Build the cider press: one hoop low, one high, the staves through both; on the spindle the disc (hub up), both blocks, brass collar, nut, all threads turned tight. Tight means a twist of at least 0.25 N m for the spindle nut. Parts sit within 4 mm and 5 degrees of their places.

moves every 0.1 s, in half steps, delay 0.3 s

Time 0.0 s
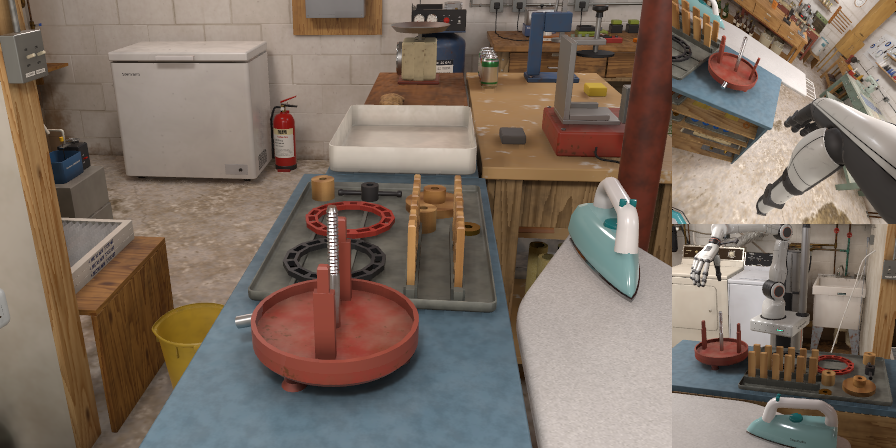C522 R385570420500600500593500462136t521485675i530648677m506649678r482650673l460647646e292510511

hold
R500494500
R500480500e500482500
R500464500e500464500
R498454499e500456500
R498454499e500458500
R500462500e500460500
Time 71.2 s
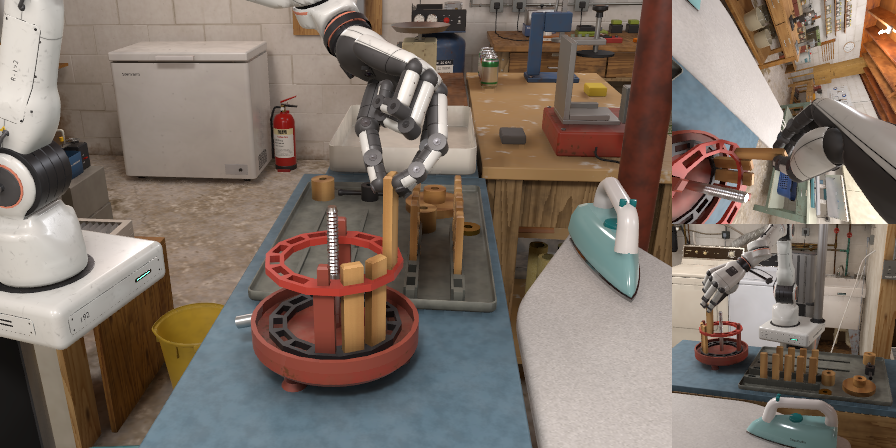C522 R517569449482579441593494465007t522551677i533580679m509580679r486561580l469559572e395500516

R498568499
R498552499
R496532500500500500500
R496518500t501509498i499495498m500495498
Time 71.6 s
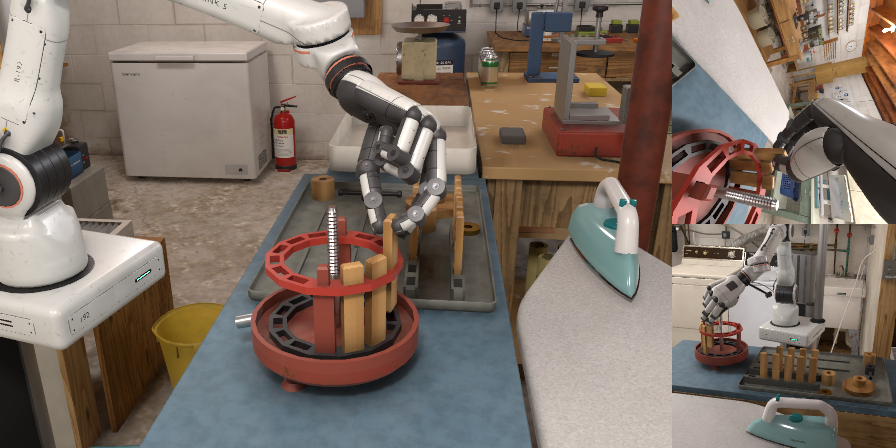C522 R517583449482579441593495465007t522551677i533580679m509580679r486561580l469559572e398501515

R497506501t500503499i500498499m500498499
Rt500499500i500501500m500501500
Rt500499500i500502500m500502500
Rt500499500i500502500m500502500
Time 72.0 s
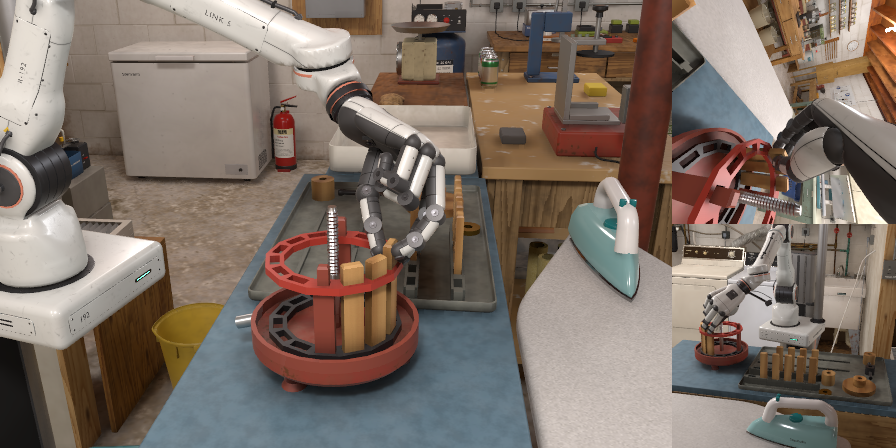C522 R517590449482578441593495465008t521551677i533579678m509580679r486561580l469559572e400502515

Rt500498500i500502500m500502500
Rt500495500i500507500m500506500r500499502l500499502
Rr500498506
Rr500498505l501497507
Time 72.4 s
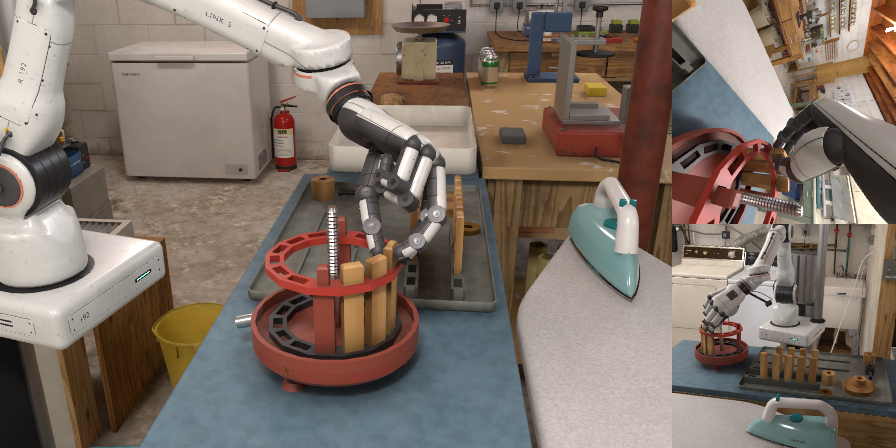C522 R517590449482578441593495465012t521549677i534582678m509583679r486561580l469559572e400502515

Rr500498509l501499504
Rm499500500l500499503
Rm499500499r500499506l500500502
Rm500500499
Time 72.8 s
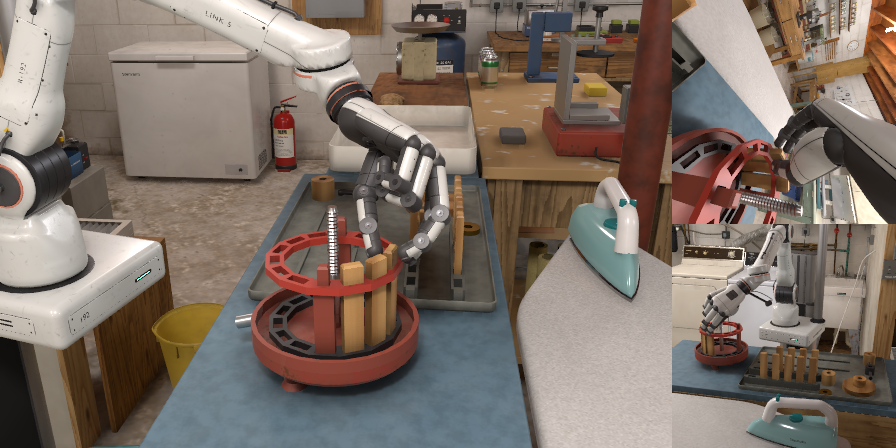C522 R517590449482578441593495465022t521545677i534588678m510588679r486558587l469556578e400502515

Rr500500502l501500502
Rl501500502
Rl501500502
Rl500500503
hold
Rl500499502
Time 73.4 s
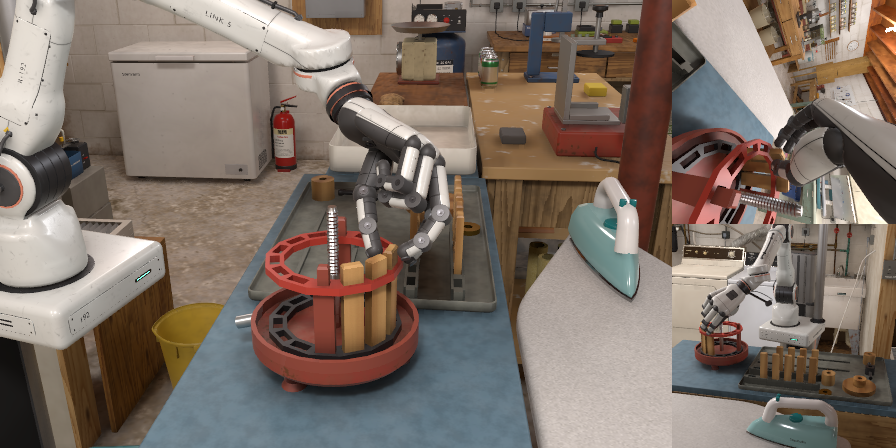C522 R517590449482578441593495465023t521544677i534588678m509588678r486557594l470556583e400502515

R498494499l501499501
R496472498
R497450501t500499500i500501500m500501500
R502450510
R511468525502498501500
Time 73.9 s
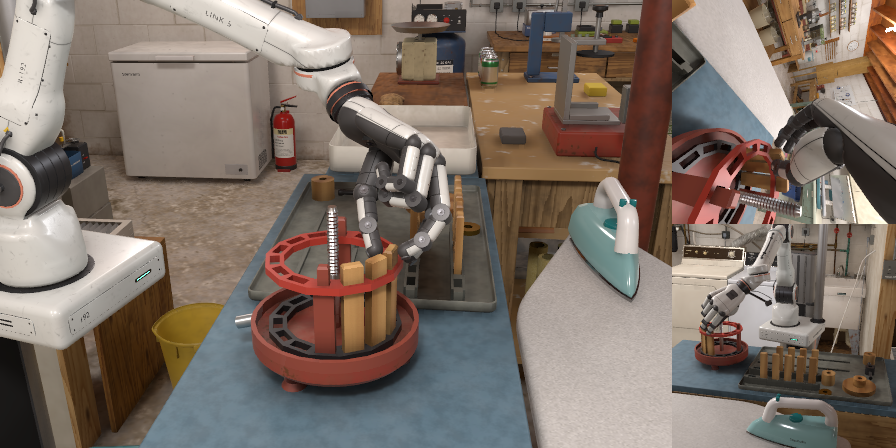C522 R517588449482578441593495465023t521544677i534588678m509588678r486557594l470555585e400501515

R528488550501496503500
R545502575501494503500
R554512589499492502500
R554514593499492502500
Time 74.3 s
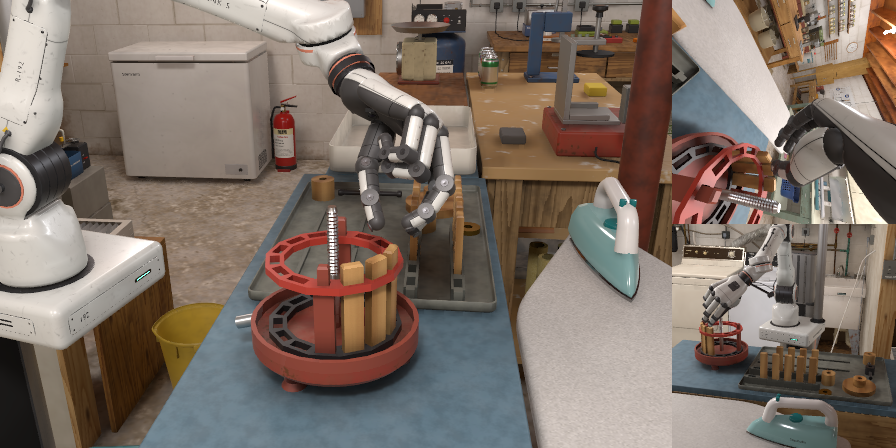C522 R520580455482579441594496466024t521543677i534589678m509589678r486557594l470555585e399501516

R553512595501492503500
R552512592502492501500
R552512592502492501500
R553512590502492501500
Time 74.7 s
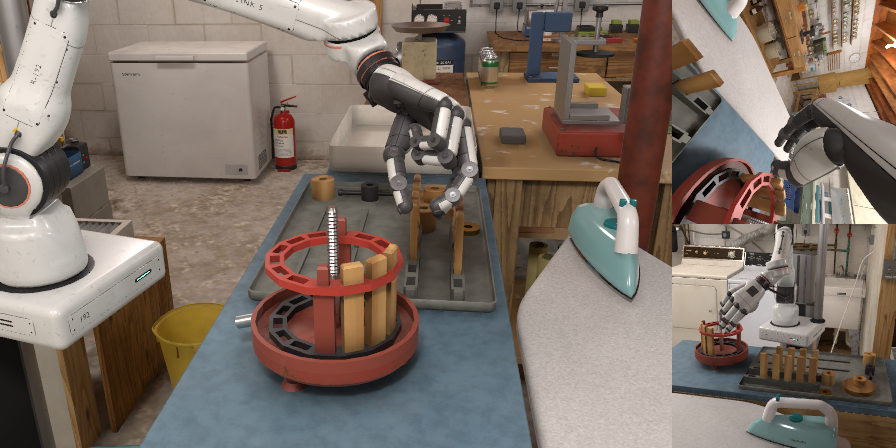C522 R532583475484578440596497471024t521543677i534589678m509589678r486557594l470555585e409505520

R554512593502492501500
R549514584502492501500
R535520562502494501500
R521526536502496501500
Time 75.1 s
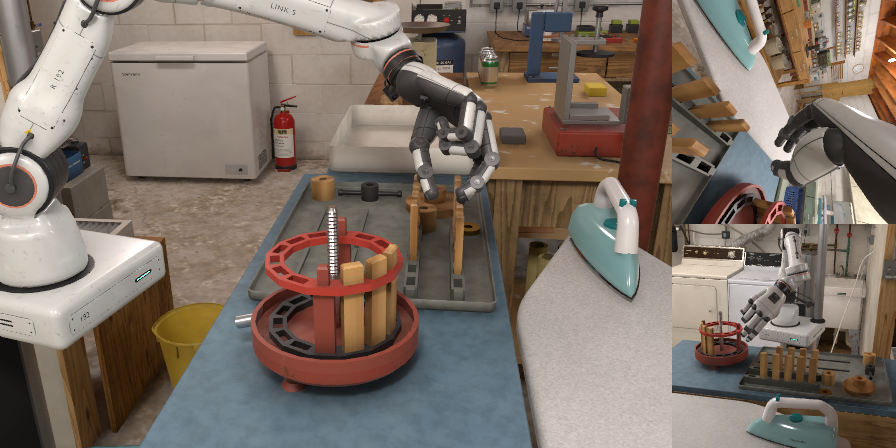C522 R544586496486578439597499477024t521543677i534589678m509589678r486557594l470555585e419511527

R509528515
R501524503501498498500
R496512498
hold
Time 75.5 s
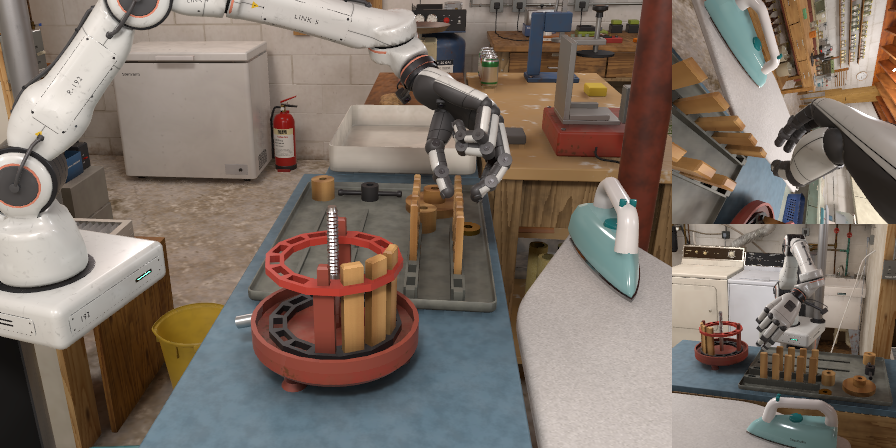C522 R550591506487578439598500480024t521543677i534589678m509589678r486557594l470555585e424515530

R496498498
hold
hold
hold
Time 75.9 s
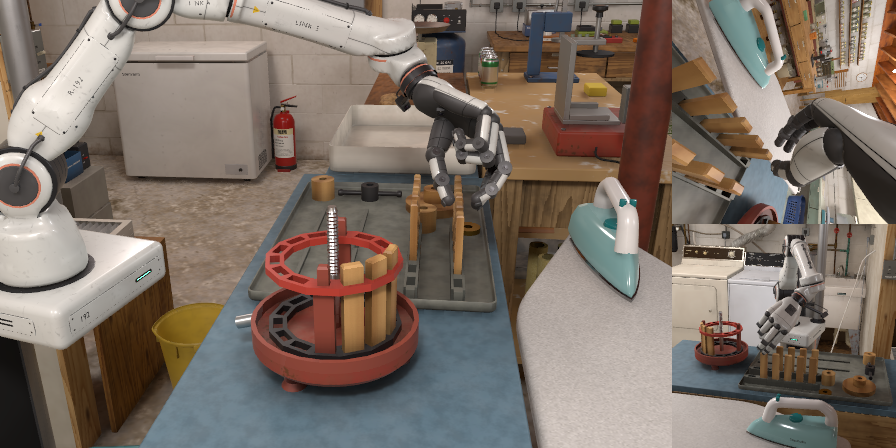C522 R550594506488579439598500480024t521543677i534589678m509589678r486557594l470555585e425516530

hold
R497518497
R497538497503500499500
R497542497
R498530499
R497516501
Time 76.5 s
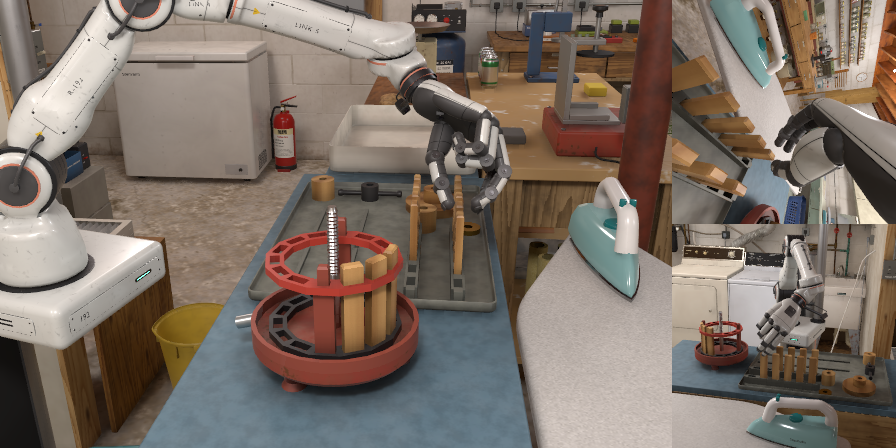C522 R550598506488579440598500480024t521543677i534589678m509589678r486557594l470555585e426516530

hold
hold
Rt500504500i500496500m500497500
Rt500506500i500494500m500495500
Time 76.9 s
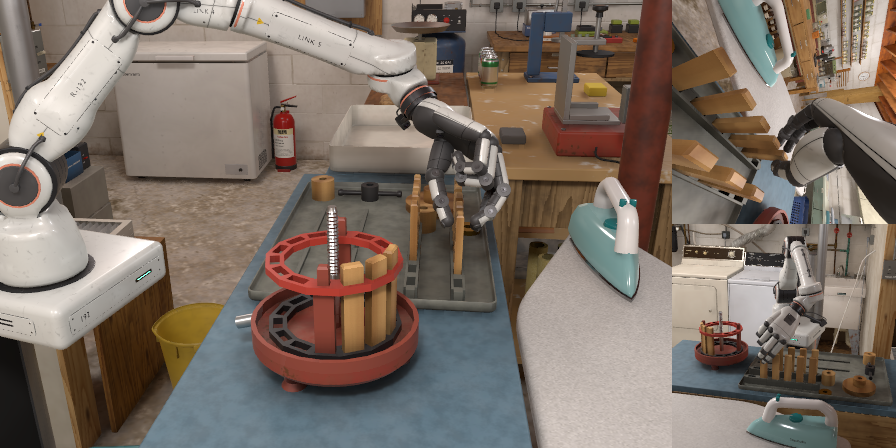C522 R550603506488579440598500480024t521543677i534589678m509589678r486557594l470555585e427517530

Rt500506500i500493500m500495500
Rt500506500i500493500m500495500
Rt500505499i500493499m500495500
Rt500503499i500493499m500495500
Rt500504499i499497499m500499499
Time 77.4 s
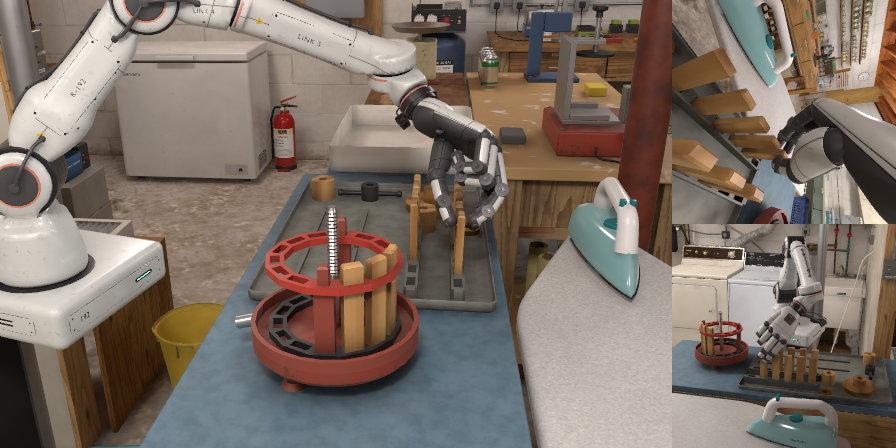C522 R550603506488579440598500480014t521549677i534584679m509585678r486557594l470555585e427517530

Rt501510497i499497498m499499498r500500497l500501498
Rt502514496i499496498m499497498r500500496l501500496
Ri499494498r500500496l501501496
R496496498m500495498r500500496l501501496
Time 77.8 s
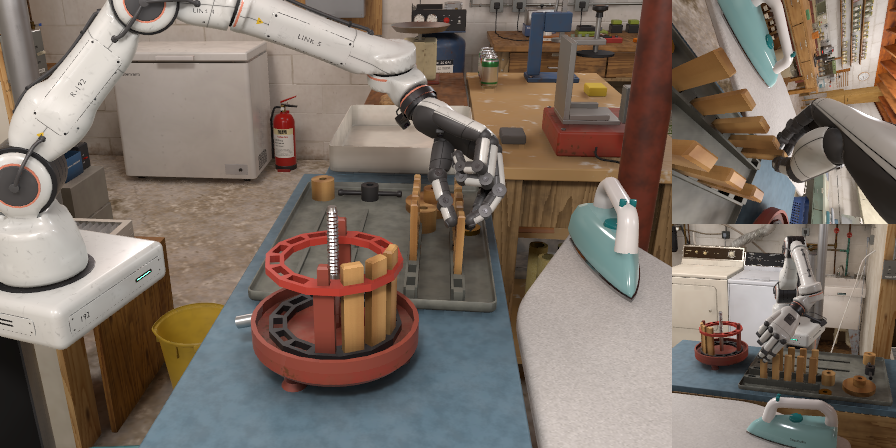C522 R550603506488579440598500480009t521550677i534579678m509581678r486557593l470555585e427517530

R496484498t501511497r500500496l501501496
R496474498r500501496
R496470498r500501496l500501497
R496476498500502500500r499501496l500501497
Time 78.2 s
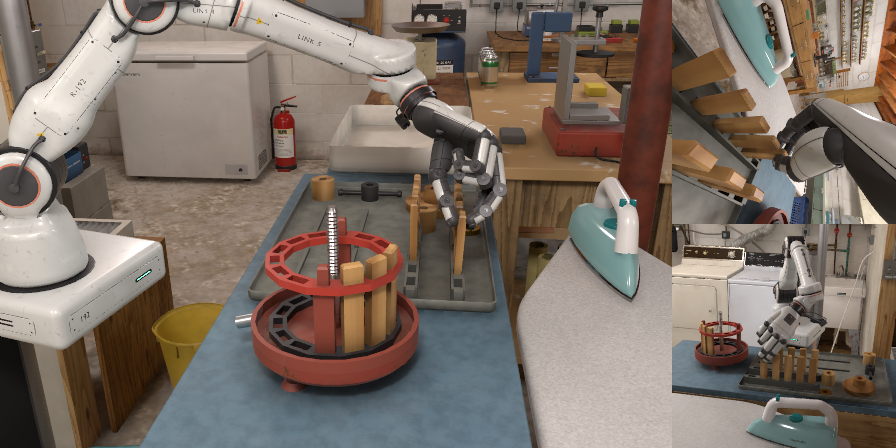C522 R550603506488579440598500480007t521552677i534580678m509582678r486557588l470557579e426517530

R498486499
R498494499r499501497l500501497
hold
hold
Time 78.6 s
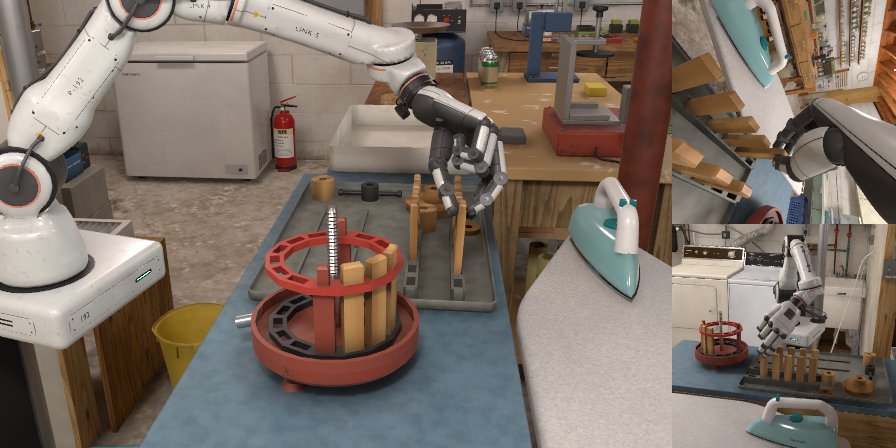C522 R550597506488579440598500480007t521552677i534580678m509582678r486558583l470558575e425516530

Rr500502499l500501499
R496492498
R496472498
R495448498r500502499
R487430485500498500500
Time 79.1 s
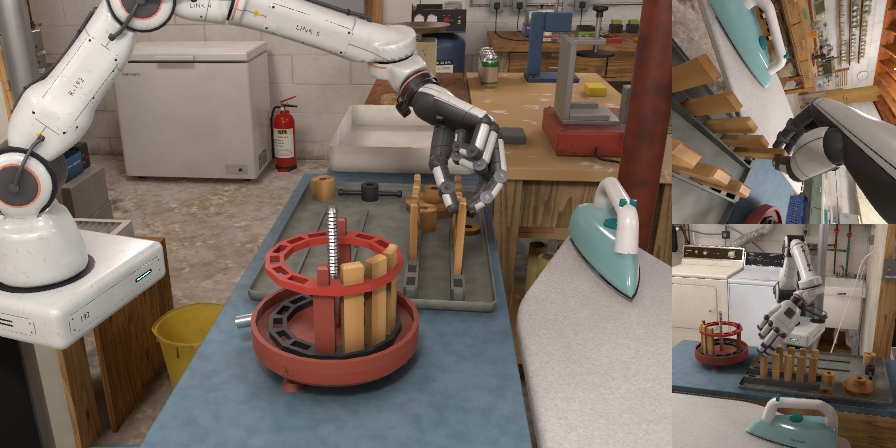C522 R550597506488579440598500480007t521552677i534580678m509582678r486559580l469560572e425516530

R475424469500496500500
R460434449501492498500
R448446432501490498500
R441452422501490498500
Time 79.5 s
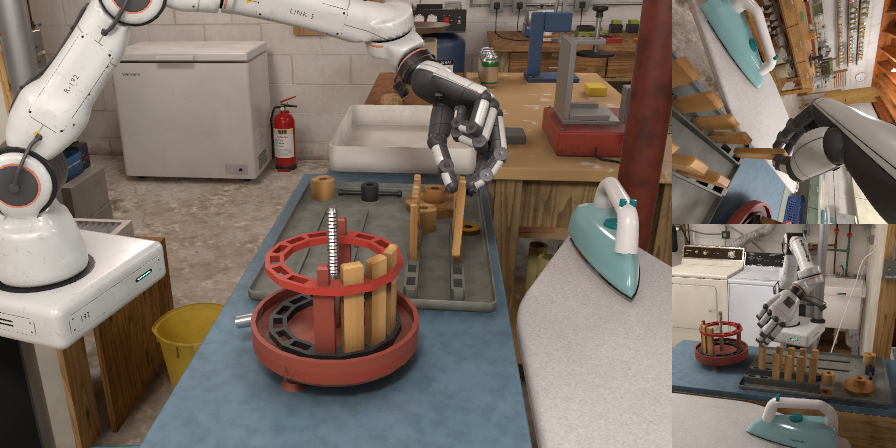C522 R548584503489579440598499481007t521552677i534580678m509582678r486561579l469560572e420512528

R440452420501490498500
R440452420499490497500
R440452420499490497500
R438452419500490500500
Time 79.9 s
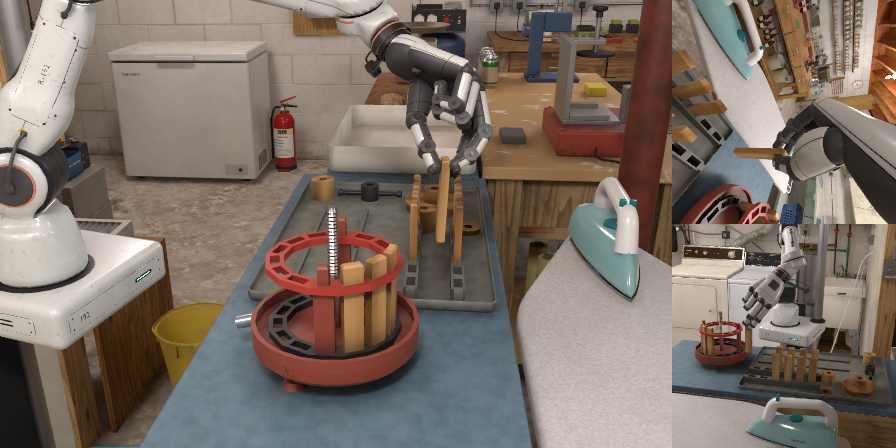C522 R537573487495579439599498489007t521552677i534580678m509582678r486561579l469560572e404503522

R439454422500492500500
R442456425501492498500
R447462434501492498500
R463484452500494500500
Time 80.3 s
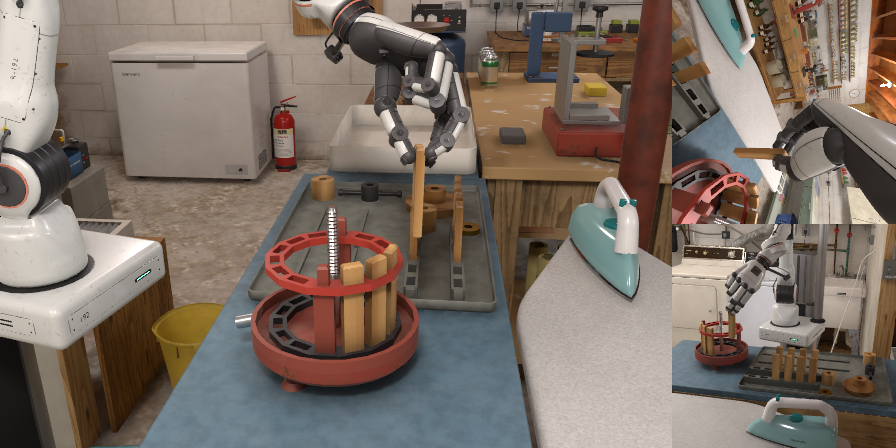C522 R526564471501579439600497497007t521552677i534580678m509582678r486561579l469560572e392499519

R479510473
R492522488
R497520497
R497512501
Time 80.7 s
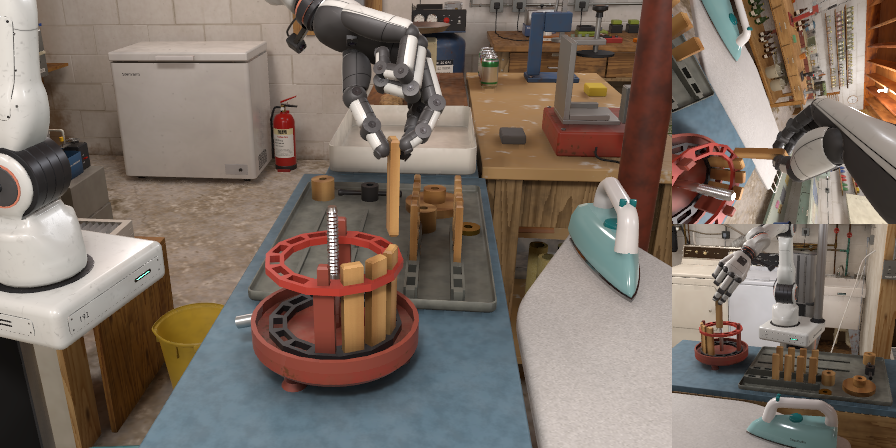C522 R517559459505580440600496502007t521552677i534580678m509582678r486561579l469560572e381497518

hold
R497498501
hold
hold
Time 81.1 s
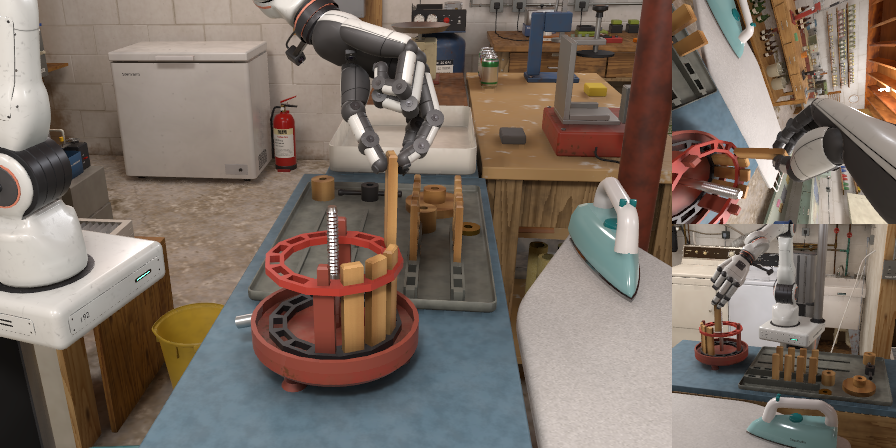C522 R517563458504579439600496502007t521552677i534580678m509582678r486561579l469560572e381497518

R498506499501500498500
R500514500500500496500
R500518500
R499516502
R497510501
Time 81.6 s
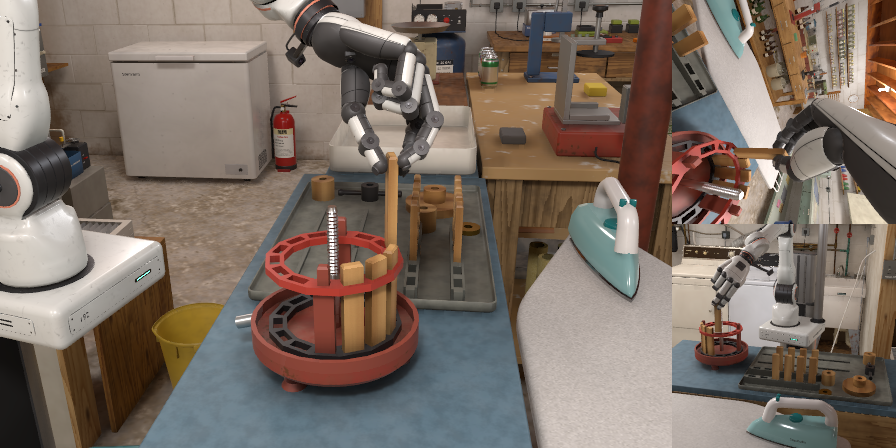C522 R517565458505579439600495502007t521552677i534580678m509582678r486561579l469560572e381497518

hold
hold
hold
R498498499
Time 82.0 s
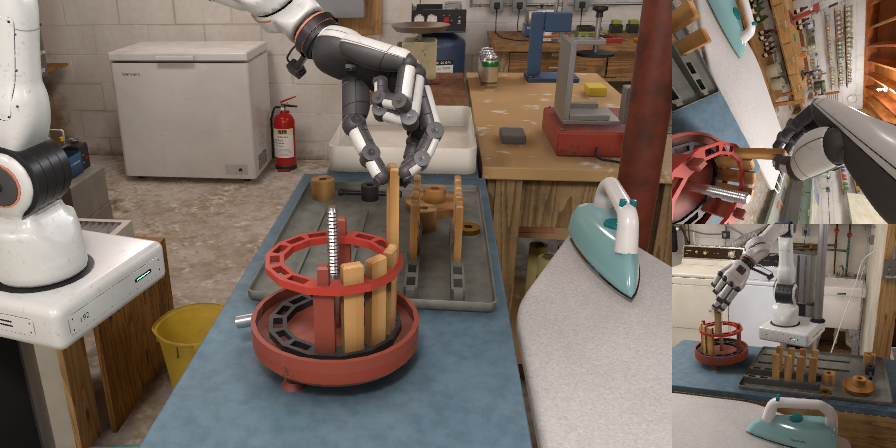C522 R517567458506579439600494502007t521552677i534580678m509582678r486561579l469560572e382497518

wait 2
R498524499
R498552499
R499572497
R499578497500502500500
R498568499
